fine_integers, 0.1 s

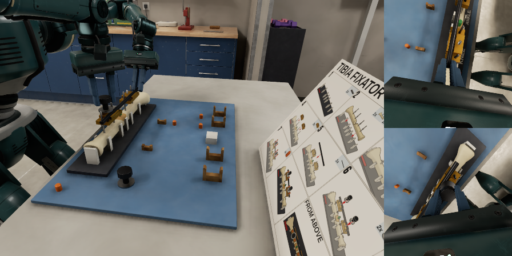R 373 -70 990, 0 1 -100, -68 -73 0, 30. L 388 128 954, 0 -57 -82, -100 0 0, 10. Base. Camera 679 -619 1225, -12 87 -47, 99 15 2
37316,-7037,98982,-29167,11514,67,2995,38754,12765,95444,18734,-18714,5936,955,0,0,0

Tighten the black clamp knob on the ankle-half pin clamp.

37314,-7028,98982,-25889,17821,-5,0,38753,12805,95444,18798,-18693,5938,11,-2,1,0
